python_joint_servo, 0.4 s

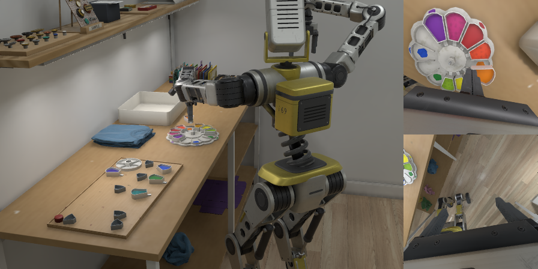R joints -7 127 31 106 -48 97 -149, 341 -317 1154, 0 0 -100, 0 -100 0, 110. L joints 78 7 -74 40 71 -90 104, 598 104 855, 0 0 -100, 96 -29 0, 0. Torso joints 375. Base. Camera -1305 1032 1588, 83 -43 -36, -47 -88 -2
right.servo_j([-0.121, 2.224, 0.537, 1.847, -0.840, 1.694, -2.595])
right.gripper.move(0.110)
left.servo_j([1.358, 0.116, -1.286, 0.690, 1.240, -1.568, 1.822])
left.gripper.move(0.000)
torso.move(0.375)
base.move(0.000, 0.000, 0.000)

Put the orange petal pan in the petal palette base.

right.servo_j([-0.122, 2.224, 0.537, 1.847, -0.840, 1.694, -2.596])
left.servo_j([1.344, 0.114, -1.286, 0.680, 1.234, -1.551, 1.817])
